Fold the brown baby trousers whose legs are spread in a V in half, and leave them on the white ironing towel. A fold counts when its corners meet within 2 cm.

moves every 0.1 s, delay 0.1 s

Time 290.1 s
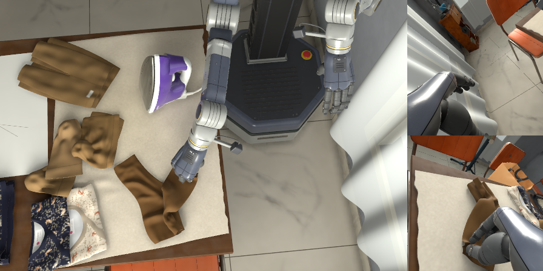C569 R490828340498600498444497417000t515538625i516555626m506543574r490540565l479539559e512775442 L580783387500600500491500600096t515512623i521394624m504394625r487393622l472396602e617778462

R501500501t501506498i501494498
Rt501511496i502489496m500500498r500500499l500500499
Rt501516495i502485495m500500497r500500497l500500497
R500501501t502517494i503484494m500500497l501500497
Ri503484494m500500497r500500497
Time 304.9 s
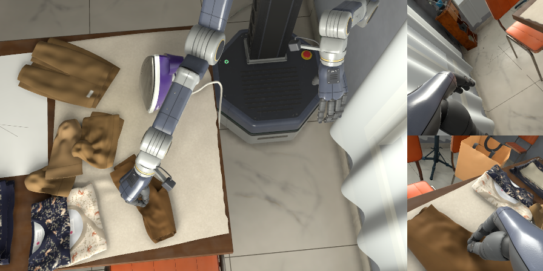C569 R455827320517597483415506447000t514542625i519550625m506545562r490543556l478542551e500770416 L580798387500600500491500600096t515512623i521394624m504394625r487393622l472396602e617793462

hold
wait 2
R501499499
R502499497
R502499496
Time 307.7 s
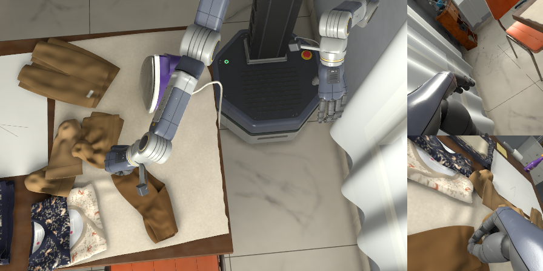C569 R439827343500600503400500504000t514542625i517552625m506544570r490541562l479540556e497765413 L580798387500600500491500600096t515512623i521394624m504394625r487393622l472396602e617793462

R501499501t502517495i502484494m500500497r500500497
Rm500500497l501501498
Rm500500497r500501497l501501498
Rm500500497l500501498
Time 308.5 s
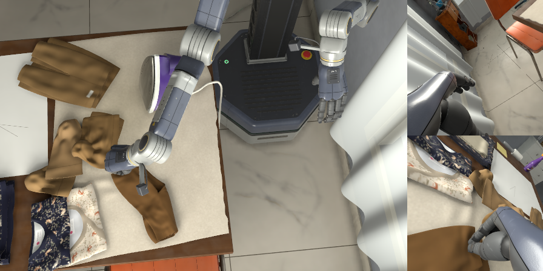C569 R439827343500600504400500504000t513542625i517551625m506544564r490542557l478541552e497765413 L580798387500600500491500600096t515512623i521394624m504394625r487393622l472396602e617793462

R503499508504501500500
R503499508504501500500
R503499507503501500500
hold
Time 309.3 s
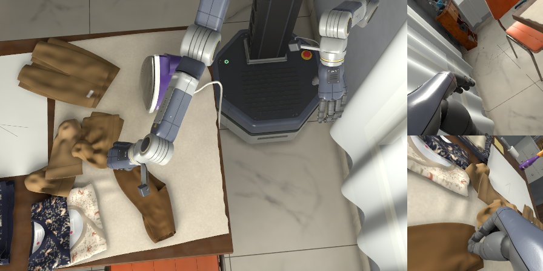C569 R441827347501599512400500506000t513542625i517551625m506545563r490543556l478542551e497764412 L580798387500600500491500600096t515512623i521394624m504394625r487393622l472396602e617793462

R504481496498500500500t503509497i501492497m500499502r500500502l500499501
R508474491498500500500t503495499i499508500m500500506r501497504l500499503
R513471488498500500500t503486499i498518501m500499510r500498508l501498507
R520470484498500500500t502484500i499516500l501498506
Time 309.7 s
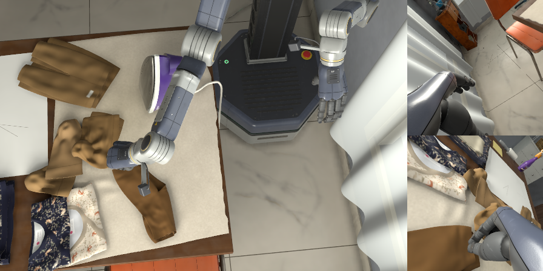C569 R443819343501600509400500506000t514541625i516554625m506545567r490541559l478541553e498763411 L580798387500600500491500600096t515512623i521394624m504394625r487393622l472396602e617793462

R527471482498500500500t500488500i499511500m500499504r500500505
R534475481498500500500m500500502l500499503
R538480482498500500500r500500502
R540485484498500500500t500499500m500500501
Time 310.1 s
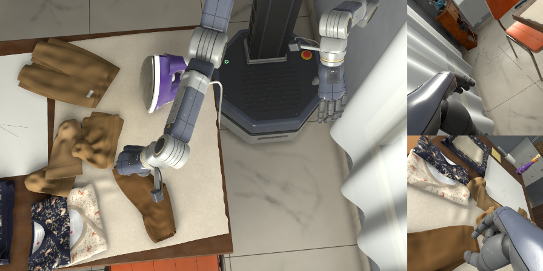C569 R453809336500600507400500506014t515527625i515567626m506544573r490540565l479539558e502760407 L580798387500600500491500600096t515512623i521394624m504394625r487393622l472396602e617793462

R541488486498500500500
R543491487498500500500
R543493488498500500500
R541495491498500500500
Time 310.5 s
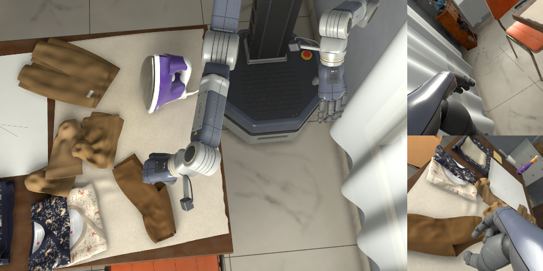C569 R472804328500600504400500506015t515526625i515568626m506544574r490540566l479539560e511756403 L580798387500600500491500600096t515512623i521394624m504394625r487393622l472396602e617793462

R537496494498500500500
R530498496498500500500
R522499498498500500500
R512499500
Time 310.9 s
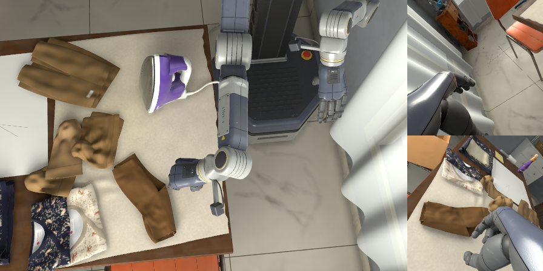C569 R487802324500600500400500507015t515526625i515568626m506544574r490540566l479539560e518755402 L580798387500600500491500600096t515512623i521394624m504394625r487393622l472396602e617793462

hold
hold
hold
hold
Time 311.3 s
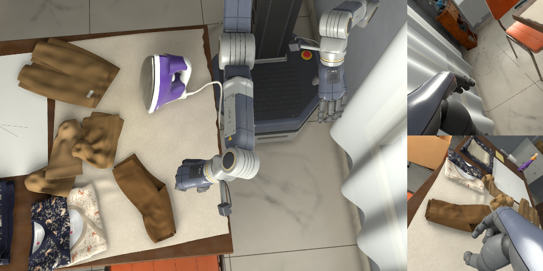C569 R490803324500600500400500507015t515526625i515568626m506544574r490540566l479539560e519755402 L580798387500600500491500600096t515512623i521394624m504394625r487393622l472396602e617793462

hold
hold
hold
hold
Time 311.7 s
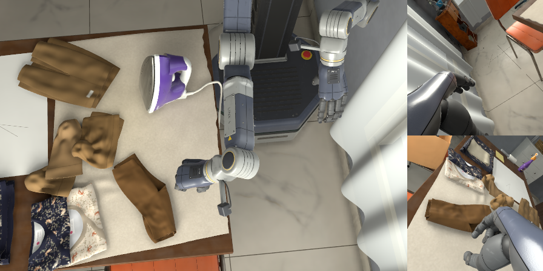C569 R490803324500600500400500507015t515526625i515568626m506544574r490540566l479539560e519755402 L580798387500600500491500600096t515512623i521394624m504394625r487393622l472396602e617793462

hold
hold
hold
hold
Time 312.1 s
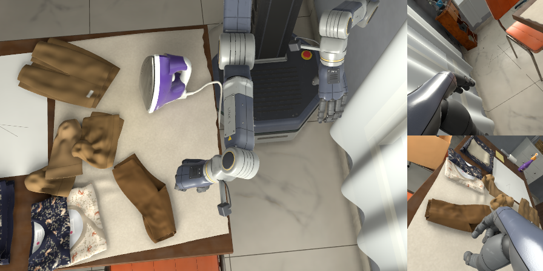C569 R490803324500600500400500507015t515526625i515568626m506544574r490540566l479539560e519755402 L580798387500600500491500600096t515512623i521394624m504394625r487393622l472396602e617793462

done
